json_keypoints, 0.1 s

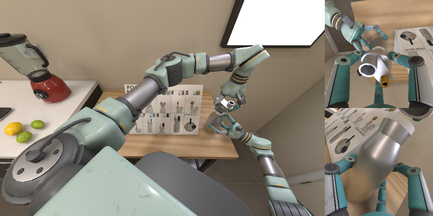R 593 -11 897, 19 98 1, 98 -19 -1, 66, tips 0 -61 146, 20 24 144, -20 24 143. L 573 -8 1030, 0 0 -100, -83 55 0, 52, tips 0 33 146, 30 -17 146, -30 -17 146. Base. Head 33 47. Camera 94 43 1424, 57 37 -73, 54 -84 0
{"right": {"points": [570.3, -128.4, 896.7, 550.6, -2.5, 897.5, 634.8, -18.5, 897.1], "thumb": [0.0, -60.6, 146.0], "index": [20.3, 23.5, 143.6], "middle": [-19.7, 23.8, 143.2]}, "left": {"points": [572.9, -7.5, 1149.6, 543.5, 11.9, 1029.4, 603.3, -27.7, 1029.8], "thumb": [0.0, 33.1, 145.9], "index": [29.6, -17.4, 146.0], "middle": [-29.6, -17.1, 145.9]}, "base": [0.0, 0.0, 0.000], "head": [0.571, 0.820]}

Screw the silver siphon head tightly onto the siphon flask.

{"right": {"points": [569.5, -129.6, 892.9, 557.2, -5.1, 892.6, 626.3, -18.2, 892.7], "thumb": [0.0, -32.5, 144.0], "index": [9.4, 7.4, 137.6], "middle": [-12.5, 6.7, 139.0]}, "left": {"points": [573.0, -7.9, 1142.3, 549.8, 7.5, 1022.1, 597.2, -23.9, 1022.4], "thumb": [0.0, 7.9, 135.8], "index": [-0.5, 2.2, 129.1], "middle": [0.5, 0.7, 129.9]}}
